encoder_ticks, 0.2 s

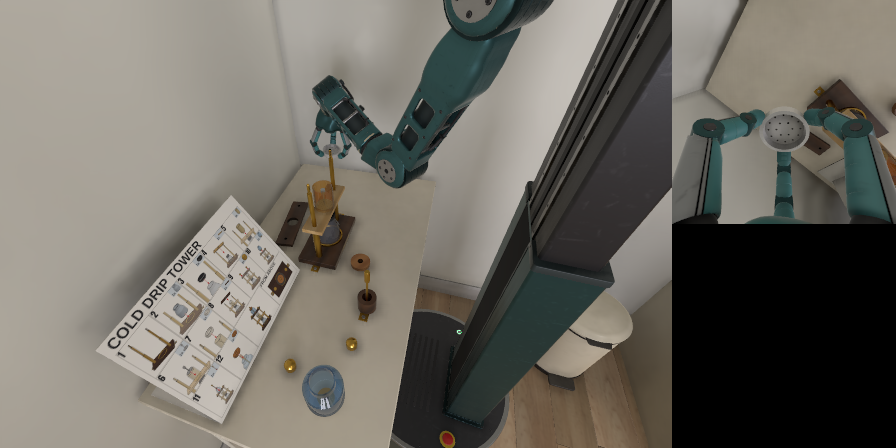R joints 31 16 99 -29 -77 -136, 453 -289 947, 13 -10 -99, -23 96 -13, 52, tips 0 -34 153, 30 18 152, -29 17 152. Torso joints 768. Base. Camera 94 513 1474, 30 -65 -70, -93 -36 -7
2402,2235,3173,1720,1175,499,52,0,-34,153,30,18,152,-29,17,152,768,0,0,2048

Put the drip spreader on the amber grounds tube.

2344,2292,3173,1701,1101,515,37,0,-22,149,16,9,147,-15,9,147,768,0,0,2048
